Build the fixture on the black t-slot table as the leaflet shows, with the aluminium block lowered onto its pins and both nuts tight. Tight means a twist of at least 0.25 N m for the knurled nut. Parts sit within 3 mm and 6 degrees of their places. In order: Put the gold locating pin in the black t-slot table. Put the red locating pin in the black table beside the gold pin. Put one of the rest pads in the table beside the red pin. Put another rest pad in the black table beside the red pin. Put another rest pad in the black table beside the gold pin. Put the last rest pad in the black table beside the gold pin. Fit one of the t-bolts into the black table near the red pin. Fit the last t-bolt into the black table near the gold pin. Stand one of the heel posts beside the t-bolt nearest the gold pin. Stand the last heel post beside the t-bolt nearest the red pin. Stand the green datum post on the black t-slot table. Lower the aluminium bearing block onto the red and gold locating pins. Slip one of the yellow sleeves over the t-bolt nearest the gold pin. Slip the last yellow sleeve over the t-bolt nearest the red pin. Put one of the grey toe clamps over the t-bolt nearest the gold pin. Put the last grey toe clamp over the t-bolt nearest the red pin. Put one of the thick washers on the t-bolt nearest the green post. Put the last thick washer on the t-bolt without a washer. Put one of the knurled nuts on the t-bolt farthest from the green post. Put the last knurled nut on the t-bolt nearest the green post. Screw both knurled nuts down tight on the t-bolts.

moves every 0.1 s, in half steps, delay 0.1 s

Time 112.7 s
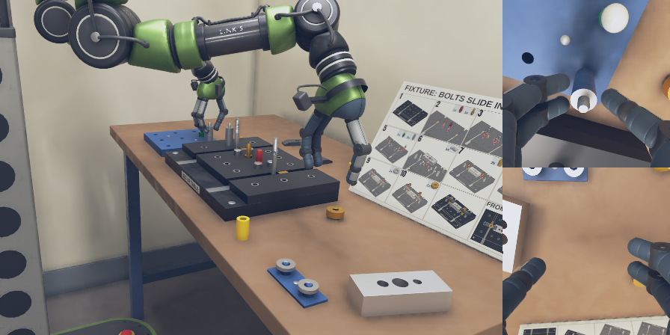C519 R535558427500600500444500583073t500454646i512544647m488545647e439512445 L473585583500600500574500567027t500522645i512478646m488478646e381511540

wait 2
L498500500
hold
Lt500495500i500505500m500506500
hold
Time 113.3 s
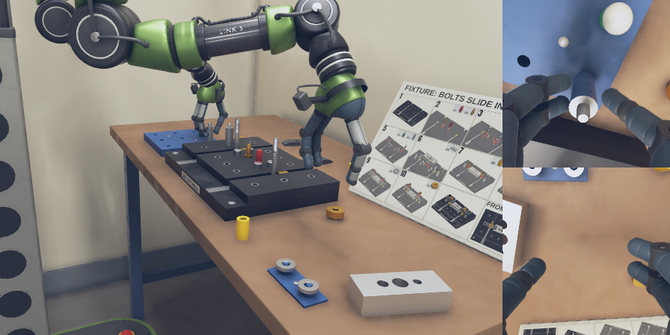C519 R535558427500600500444500583073t500454646i512544647m488545647e439512445 L473587583500600500574500567027t500523646i512479646m488478647e381511540

Lt500495500i500505500m500506500
Lt500495500i500505500m500506500
Lt500495500i500505500m500506500
Lt500499500i500501500m500502499
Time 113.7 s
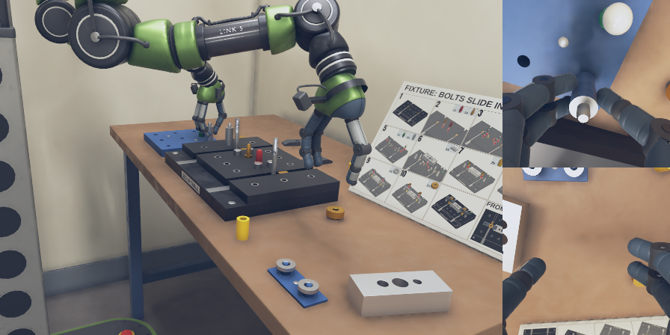C519 R535558427500600500444500583073t500454646i512544647m488545647e439512445 L473587583500600500574500567015t500517646i512484647m488485647e381511540

Lt500496498i500503499m500504498
Lt500492496i500506497m500507496
Lt500489495i500508496m500509496
Li500508497
hold
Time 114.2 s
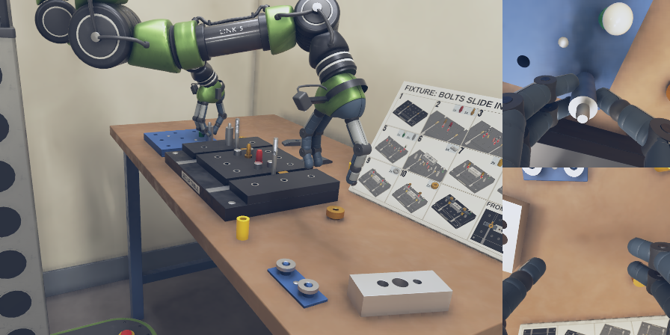C519 R535558427500600500444500583073t500454646i512544647m488545647e439512445 L473587583500600500574500567012t500515645i512485646m488486646e381511540

hold
hold
hold
L498488500
L498470500
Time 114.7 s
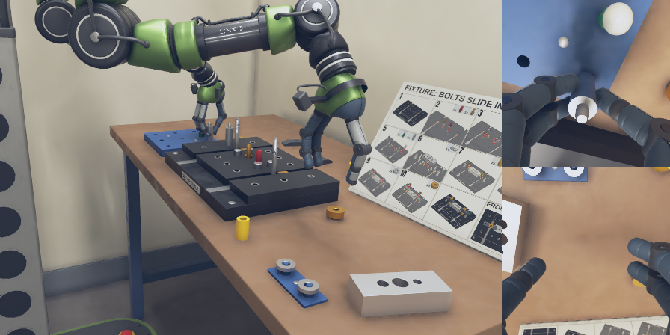C519 R535558427500600500444500583073t500454646i512544647m488545647e439512445 L473587583500600500574500567012t500515645i512485646m488486646e381511540

L499450484500502498500
L501436456502504498500
L506432420500508500500
L510438388500510500500
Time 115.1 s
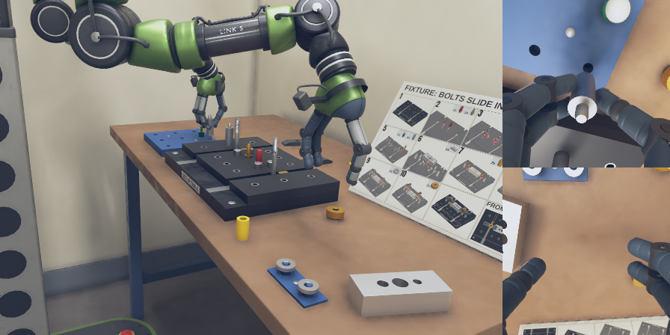C519 R535558427500600499444500583073t500454646i512544647m488545647e439512445 L473579580501600501575499566012t500515645i512485646m488486646e379511539

L517446371500512500500
L522456361500512500500
L528458360500514500500
L536460360498514500500
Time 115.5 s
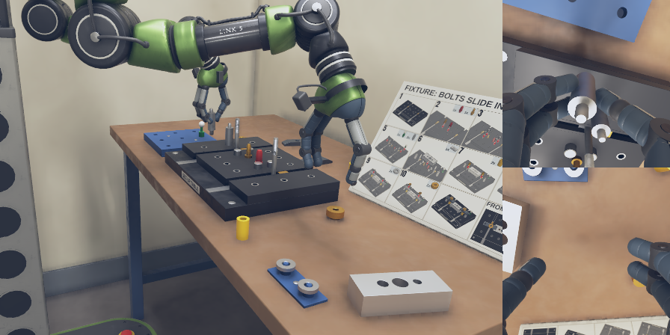C519 R535558427500600500444500583073t500454646i512544647m488545647e439512445 L476571560501600501579498561012t500515645i512485646m488486646e375510542

L542460363498514500500
L550460365498514500500
L556460368498514502500
L563460370498514502500
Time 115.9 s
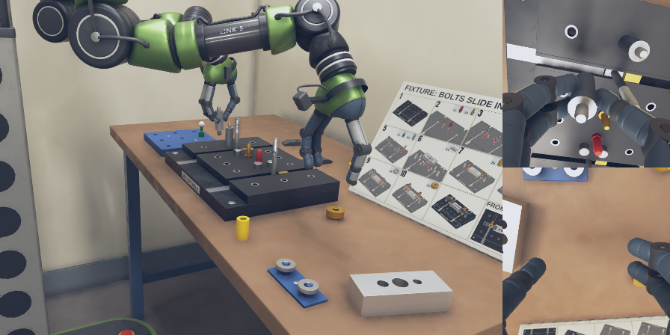C519 R535558427500600499444500583073t500454646i512544647m488545647e439512445 L483565538501600501584498555012t500515645i512485646m488486646e381511545

L569460373498512502500
L575458377498514500500
L581458381498514500500
L586458388498514500500
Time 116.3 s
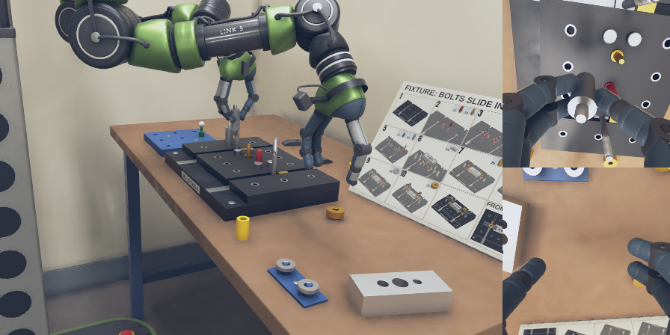C519 R535558427500600499444500583073t500454646i512544647m488545647e439512445 L495559518500600501588499548012t500515645i512485646m488486646e397511541

L592462392500512500500
L598468395500512500500
L597492403500512498500
L592526414498512498500
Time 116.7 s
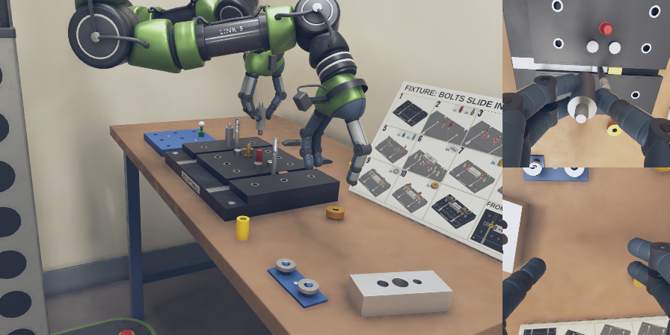C519 R535558427500600500444500583073t500454646i512544647m488545647e439512445 L510553500500600501591500542012t500515645i512485646m488486646e414508531

L573564437498510498500
L547594461
L521602483
L504590496
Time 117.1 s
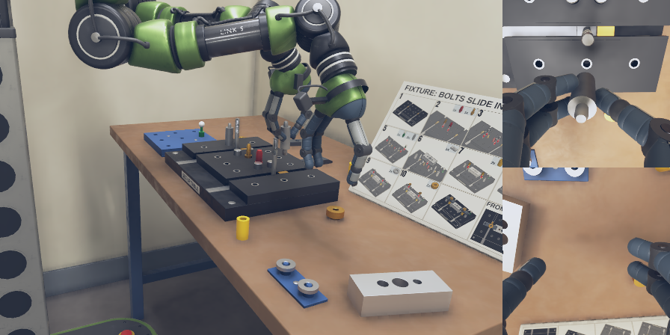C519 R535559427500600500444500583073t500454646i512544647m488545647e439512445 L522563490500600501593499537012t500515645i512485646m488486646e428501523

L498564502
L496534502
hold
L496502502500500500500t500491497i500509497
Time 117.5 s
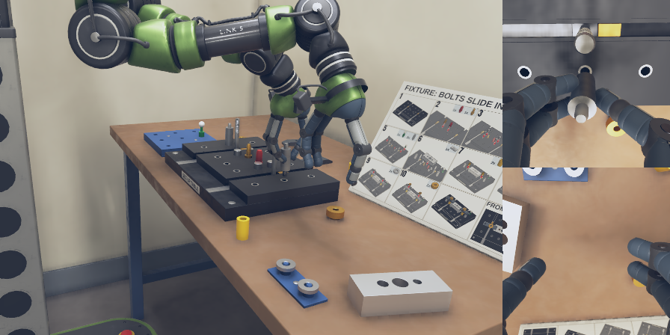C519 R535558427500600500444500583073t500454646i512544647m488545647e439512445 L523574489501600500593499537012t500515645i512485646m488486646e431500522

hold
hold
hold
hold
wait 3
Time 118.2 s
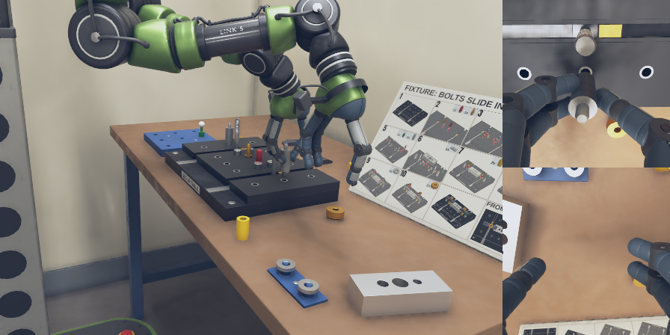C519 R535559427500600500444500583073t500454646i512544647m488545647e439512445 L522574489501600500593499537012t500515645i512485646m488486646e431500522

L498500502
L498504504500500502500
L498508504
L500510504498500504500
L500512502498500504500
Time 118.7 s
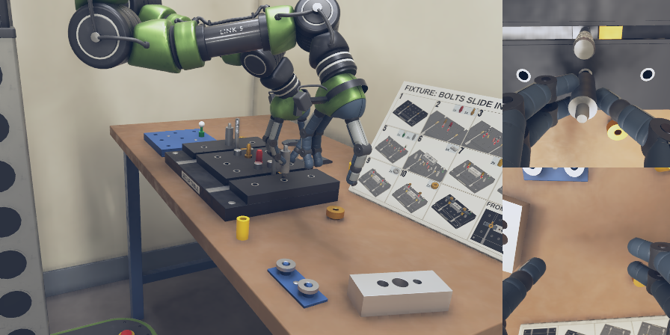C519 R535559427500600500444500583073t500454646i512544647m488545647e439512445 L522575490500600501593500537012t500515645i512485646m488486646e431499522

L500514502
L498512502
L496514502
L498512502
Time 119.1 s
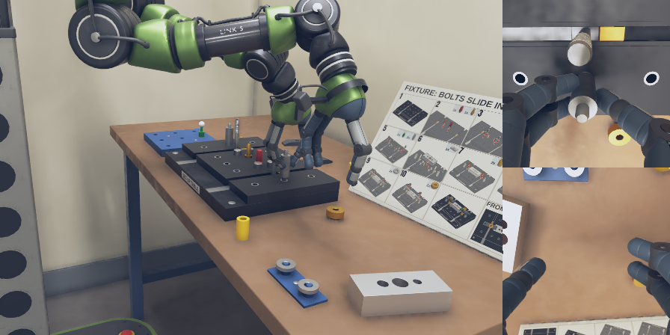C519 R535559427500600500444500583073t500454646i512544647m488545647e439512445 L523578490498600500593502537012t500515645i512485646m488486646e433498522

L498512500
hold
hold
hold
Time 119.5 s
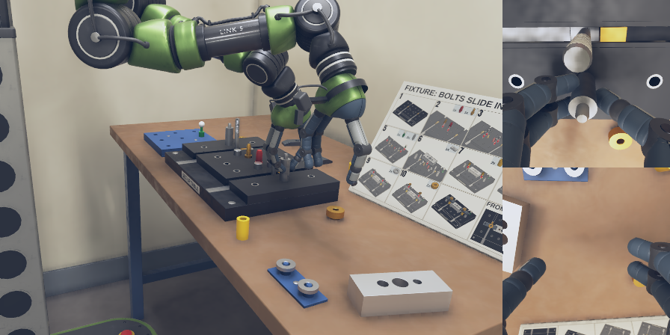C519 R535559427500600500444500583073t500454646i512544647m488545647e439512445 L523580490498600500593502537012t500515645i512485646m488486646e434498521

L496498502
hold
Lt500491497m500508498
Lt500496499i500504499m500504499
Lt500501500i500499500m500499500
Lt500502500i500498500m500498500
